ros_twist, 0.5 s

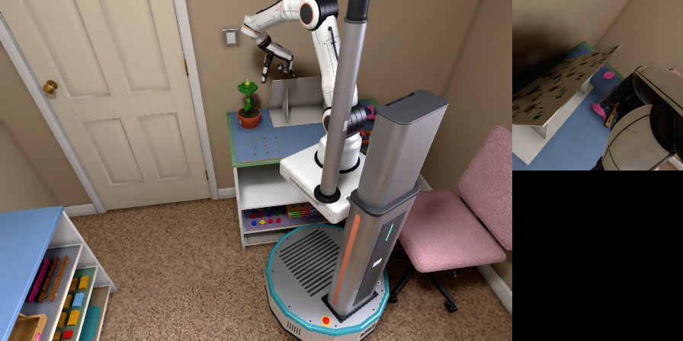R 609 -113 1074, 0 1 -100, -25 -97 -1, 92, tips 22 -11 176, 22 142 178, 9 62 106, -14 57 94, -30 55 84. Base. Camera -574 730 1766, 64 -37 -67, -53 -85 -4

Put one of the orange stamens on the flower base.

twist: {linear: {x: -0.102, y: -0.065, z: -0.040}, angular: {x: -0.01, y: 0.01, z: -0.24}}
gripper: {position: 0.077}
thumb: {thumb_x: 0.000, thumb_y: 0.018, thumb_z: -0.001}
index: {index_x: 0.000, index_y: -0.011, index_z: 0.000}
middle: {middle_x: 0.000, middle_y: 0.000, middle_z: 0.000}
ring: {ring_x: 0.000, ring_y: 0.000, ring_z: 0.000}
little: {little_x: 0.000, little_y: 0.000, little_z: 0.000}
cmd_vel: {linear: {x: 0.000, y: 0.000}, angular: {z: 0.000}}
